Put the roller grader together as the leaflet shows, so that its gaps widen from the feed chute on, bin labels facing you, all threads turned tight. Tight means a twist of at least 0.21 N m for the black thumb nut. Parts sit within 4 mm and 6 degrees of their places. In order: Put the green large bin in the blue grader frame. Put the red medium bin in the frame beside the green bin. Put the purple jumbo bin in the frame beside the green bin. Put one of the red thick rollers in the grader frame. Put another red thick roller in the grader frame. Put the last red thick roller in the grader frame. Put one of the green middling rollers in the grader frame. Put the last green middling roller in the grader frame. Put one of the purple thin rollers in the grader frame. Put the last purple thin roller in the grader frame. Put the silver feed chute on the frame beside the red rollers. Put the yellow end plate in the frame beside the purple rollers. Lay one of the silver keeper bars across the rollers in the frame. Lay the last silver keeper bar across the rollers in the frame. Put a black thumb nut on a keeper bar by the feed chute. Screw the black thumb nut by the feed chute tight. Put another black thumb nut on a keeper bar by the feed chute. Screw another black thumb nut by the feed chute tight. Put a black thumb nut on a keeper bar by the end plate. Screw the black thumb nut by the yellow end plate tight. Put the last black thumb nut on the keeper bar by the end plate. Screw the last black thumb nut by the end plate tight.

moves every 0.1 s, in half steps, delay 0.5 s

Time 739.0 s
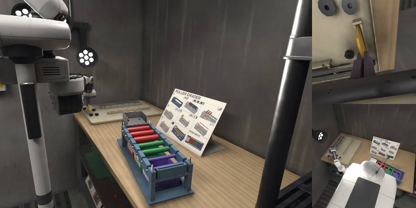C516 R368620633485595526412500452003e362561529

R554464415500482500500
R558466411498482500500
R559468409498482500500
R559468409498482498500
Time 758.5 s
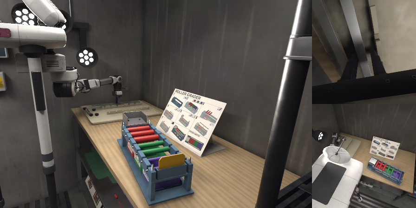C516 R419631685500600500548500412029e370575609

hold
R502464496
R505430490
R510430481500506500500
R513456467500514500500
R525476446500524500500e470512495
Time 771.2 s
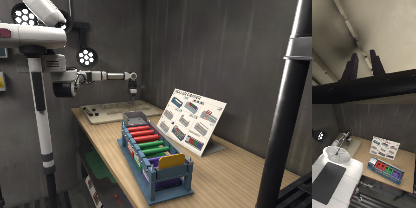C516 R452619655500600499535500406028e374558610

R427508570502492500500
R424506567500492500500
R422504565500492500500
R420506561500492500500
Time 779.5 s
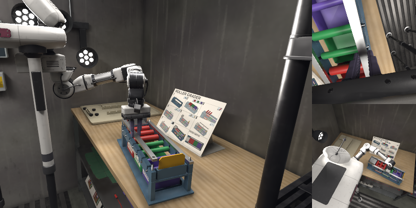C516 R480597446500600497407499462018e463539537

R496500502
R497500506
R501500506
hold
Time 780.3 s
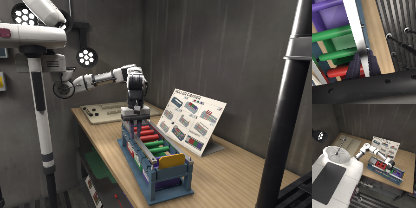C516 R480599446500600497407499462018e464540537

R494508501
R494506501
R498506504
R503506506
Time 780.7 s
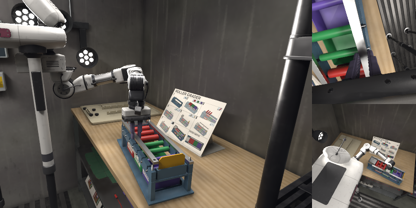C516 R480599446500600498408499462018e464540536

R503512506
R500518504
hold
hold
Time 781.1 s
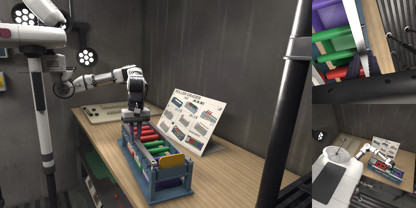C516 R480600446499600498407499462018e464541536

R498498502
R498490502502502500500
hold
hold
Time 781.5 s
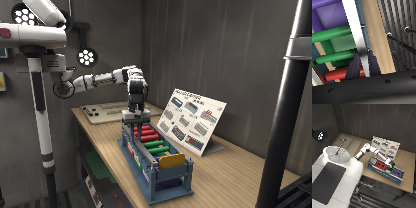C516 R480602446500600499407499462018e464542536

R498500502504502502500
R498502502
R500504504504500502500
R502502504
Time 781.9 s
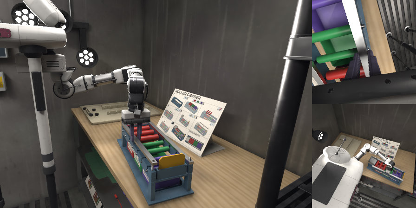C516 R480601446500600499407499463018e464541536

R500502504
R500504502
R498510502
R498516502
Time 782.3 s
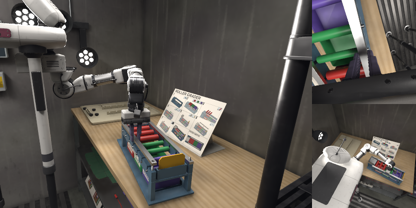C516 R480601446499600500407499463018e464541535

hold
hold
R498500504
R498488504504502502500
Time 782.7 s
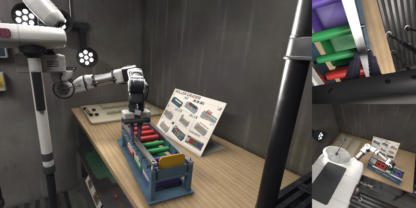C516 R480602446499600500407499462018e464541535

R498486504
hold
R500496502
hold
hold
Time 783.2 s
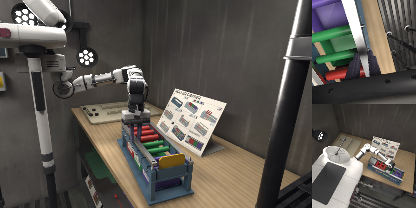C516 R480602446499600500407499463018e464541535

R500502502
R500506502
R500508502
R500508502
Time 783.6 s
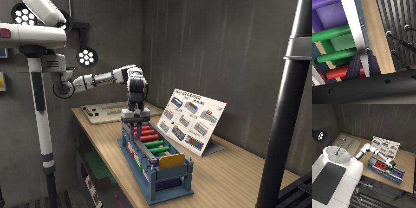C516 R480600446498600501407499463018e464541535

R498504502498500498500
R498502502
R496502502
hold
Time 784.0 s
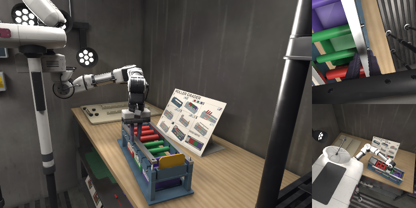C516 R480601446498600502407499463018e464541534

hold
R500502502
R500506502
R502508502
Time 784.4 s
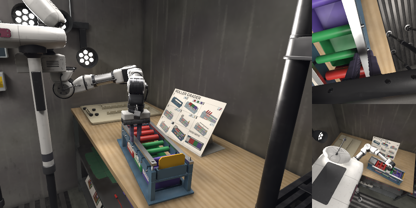C516 R480602446499600501407499463018e464541535

hold
hold
hold
R500506502
R502512502
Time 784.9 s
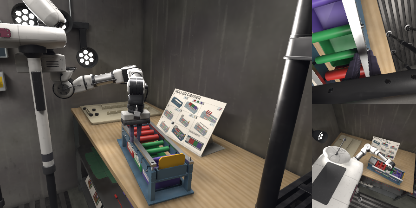C516 R480603446499600501407499463018e464541535

R502514502
R502512502500500500510
R502506502500500500509
hold
hold
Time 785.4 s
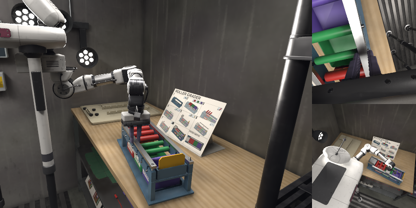C516 R480604446499600501407499463018e464542535

hold
hold
R498494500
R498464502
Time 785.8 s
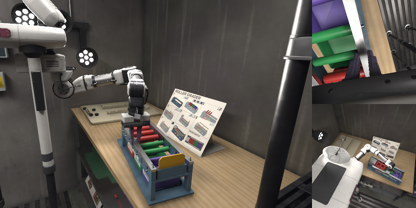C516 R480605446498600501407499463020e465542534

R497432508500500500510
R490432521502494500500
R482452539504484502500
R472472564504476504500e481482556
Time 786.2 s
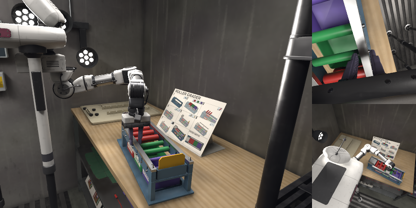C516 R480605447498600501407499463027e465543535

R464480583504468504500e473484578
R457484596504464504500e464484587
R455484600506462505500e456480590
R454486604506462505500e447480592
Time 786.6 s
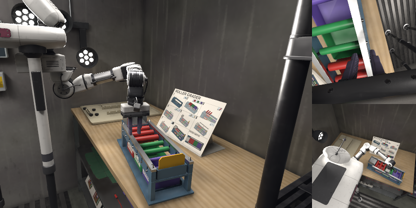C516 R478593451498600502409499458037e462536538

R454486604506460505500e439482593
R452490606506460505500
R452494606506462505500
R454498608506464505500
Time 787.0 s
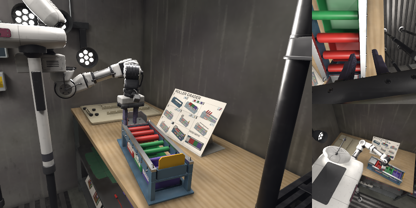C516 R469589470494600504422498437037e455532556

R454502608505468507500
R454506606503472506500
R456510606502476504500
R456516608502480504500
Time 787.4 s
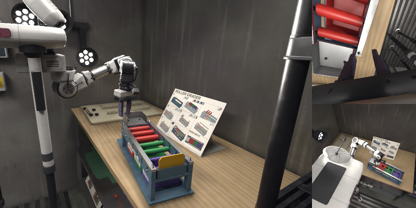C516 R460587492491599505443499418037e441529576

R456520606502480504500
R456522604502480504500
R456522604504480502500e380536543
R456524604504482502500
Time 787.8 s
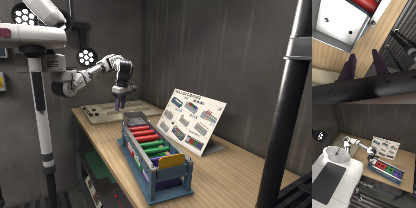C516 R450588514486599505461499408037e420530593

R455526602502482504500e370514518
R453526602502480504500e365490502
R451526602504480504500e372496494
R449526600502482502500
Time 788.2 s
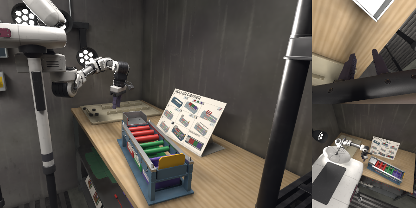C516 R441592536484599503475499403037e395537605

R447528600502484502500
R445528597502484504500e398490471
R445528595502482504500e409480466
R443530593502482504500e417498468
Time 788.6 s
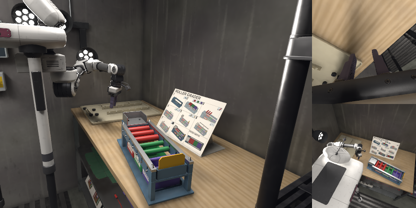C516 R431598557481598502489500401037e368539607

R441532593500484502500e426518469
R441532593500484502500
R441530593502484502500
R439530593502484504500
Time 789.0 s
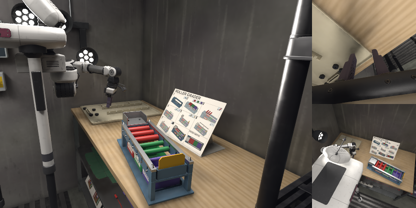C516 R420604578479598499501500400037e346540602

R439530593502484504500
R441532593500482502500
R446530585500484502500
R465518555502490502500
